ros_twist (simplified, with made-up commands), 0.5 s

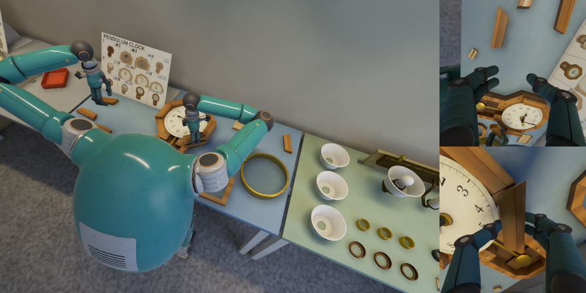R 352 -72 84, 0 0 -100, -82 -57 0, 31, tips 0 -24 145, 12 25 146, -12 25 146. L 355 351 204, 1 1 -100, 99 13 1, 47, tips 0 32 145, 12 -31 147, -12 -31 147. Base. Camera -227 -301 907, 56 9 -82, 26 -96 7

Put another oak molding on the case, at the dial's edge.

right_twist: {linear: {x: 0.010, y: 0.011, z: -0.021}, angular: {x: 0.00, y: 0.00, z: 0.02}}
right_gripper: {position: 0.017}
right_thumb: {thumb_x: 0.000, thumb_y: 0.000, thumb_z: 0.000}
right_index: {index_x: 0.000, index_y: 0.000, index_z: 0.000}
right_middle: {middle_x: 0.000, middle_y: 0.000, middle_z: 0.000}
left_twist: {linear: {x: 0.000, y: 0.000, z: 0.000}, angular: {x: 0.00, y: 0.00, z: 0.00}}
left_gripper: {position: 0.047}
left_thumb: {thumb_x: 0.000, thumb_y: 0.000, thumb_z: 0.000}
left_index: {index_x: 0.000, index_y: 0.000, index_z: 0.000}
left_middle: {middle_x: 0.000, middle_y: 0.000, middle_z: 0.000}
cmd_vel: {linear: {x: 0.000, y: 0.000}, angular: {z: 0.000}}
